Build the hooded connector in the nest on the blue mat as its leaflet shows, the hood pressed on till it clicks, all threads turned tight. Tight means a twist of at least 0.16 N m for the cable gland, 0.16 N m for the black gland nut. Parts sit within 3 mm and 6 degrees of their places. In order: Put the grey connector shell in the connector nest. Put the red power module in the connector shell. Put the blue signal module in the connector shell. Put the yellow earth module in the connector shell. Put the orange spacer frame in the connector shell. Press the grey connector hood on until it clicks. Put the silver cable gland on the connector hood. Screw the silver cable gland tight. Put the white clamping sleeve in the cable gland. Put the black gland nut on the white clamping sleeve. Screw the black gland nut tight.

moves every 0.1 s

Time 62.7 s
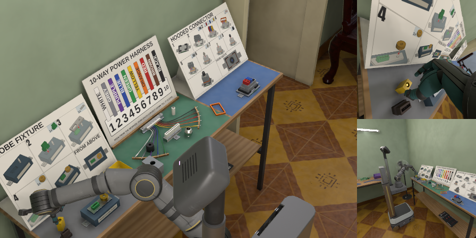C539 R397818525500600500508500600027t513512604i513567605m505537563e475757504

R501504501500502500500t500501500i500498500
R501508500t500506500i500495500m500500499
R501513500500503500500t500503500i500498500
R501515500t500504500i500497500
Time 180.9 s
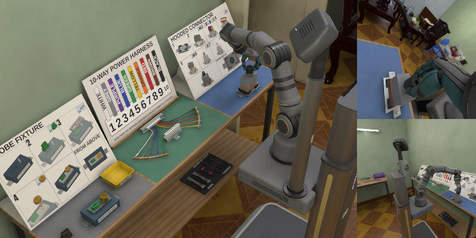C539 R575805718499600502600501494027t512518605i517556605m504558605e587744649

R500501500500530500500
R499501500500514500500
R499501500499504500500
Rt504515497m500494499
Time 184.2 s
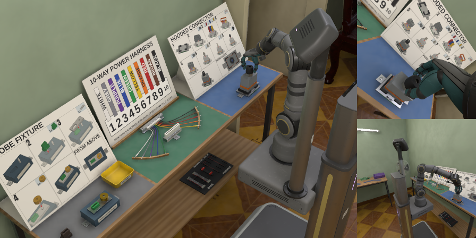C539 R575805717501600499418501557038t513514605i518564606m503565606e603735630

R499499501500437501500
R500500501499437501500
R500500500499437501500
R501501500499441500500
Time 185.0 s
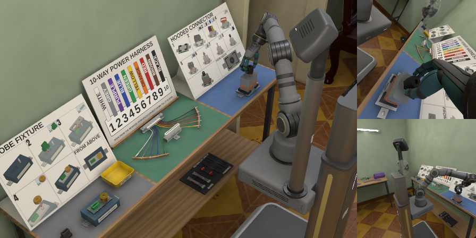C539 R575805717500600500422500437038t513514605i518564606m503565606e593748659

hold
hold
Rt500506500i500494500m500494500
R500500500500501500500
R500500500500504500500t500506500i500494500m500494500
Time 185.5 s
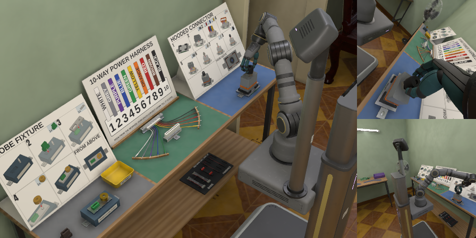C539 R575805717500600500423500436030t513517605i518560606m503560606e593749659

R500500500500509500500t500500499i500494500m500494500
R499500500500526500500t500504499i499497499m500498499
R499500500500544500500t501510498i499495498m500497498
R500499501500557500500t502516497i499492498m500497498
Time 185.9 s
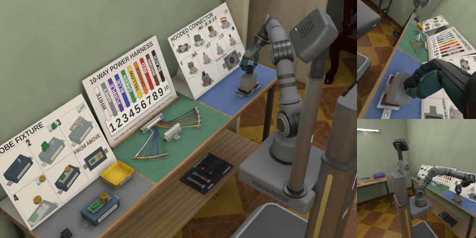C539 R575805717501600500409501459028t512517604i518558605m503558605e594745654

R499499501500562500500m500496499
R499499501500562500500i500491498
R500499500500562500500
R500500500501561500500m500495498
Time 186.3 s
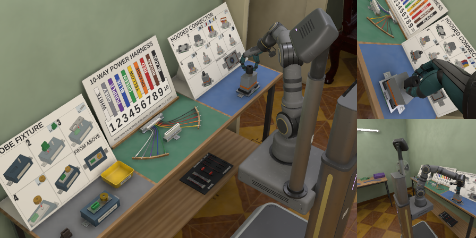C539 R574805717501600499406501534027t512519604i518558605m503559606e600737637

R500500501501560500500
R500500501501555500500
R499500501500550500500
R499500501500547500500
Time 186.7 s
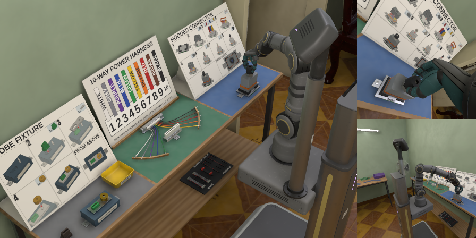C539 R575805717500600499443501582027t512519604i519558605m503559605e606734624

R499500502500546499500
R499500502501546499500
R500500502501549499500
R500499502501554499500
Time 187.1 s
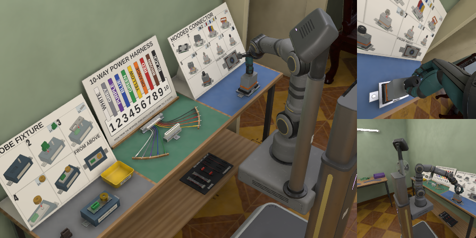C539 R574805717499600499504501600027t511519604i519558605m503559605e605734622

R501499502500559498500
R501499502500562498500
R501499502500563498500t504514497
R501500501500563499500
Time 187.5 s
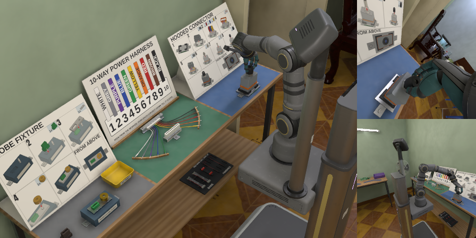C539 R574805718499600500570501571027t512519605i519558605m503559605e597736632

R501500501500563499500
R501500500499563499500
R501500500499559499500
R500500500499553499500
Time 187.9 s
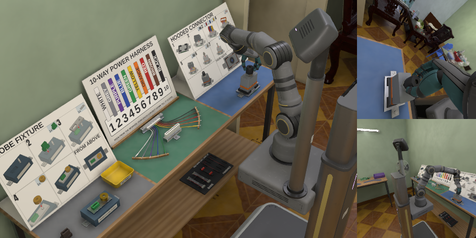C539 R575805718499600501600501503027t513519605i519558605m503558605e587743647

R500499500499539499500
R500499500499522499500
hold
Rt501512497i498492498m501496499
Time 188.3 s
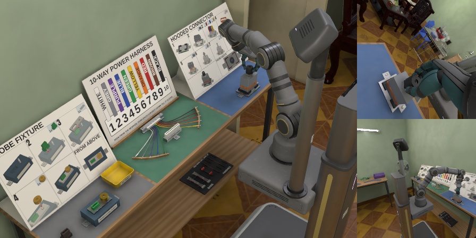C539 R575805718500600501595500469027t513519605i519558605m503558605e583748654

Rt501510498i498493498m501497499
hold
R500499500500499500500t500505499i500496499m500498499
R500499500500497500500t500501500i501500500m499500500
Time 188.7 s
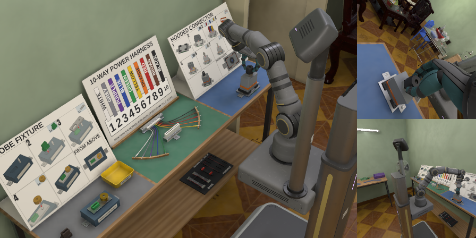C539 R575805718500600500595500469028t513519605i518559605m503559605e583748654

R500499500500485500500t500499500i501500500m500501500
R500500501500466500500t500499500i500501500m500502500
R499500501500449500500t500498500i500502500m500502500
R499500500500440500500t500497500i500503500m500503500
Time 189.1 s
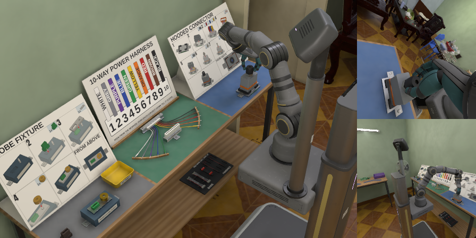C539 R575805718500600500600500502031t514517605i518560606m503561605e586743647

R499499499500438500500t500496500i500504500m500503500
R499499499500438500500t500497500
R499499500500438500500t499499500
R499500500500438500500
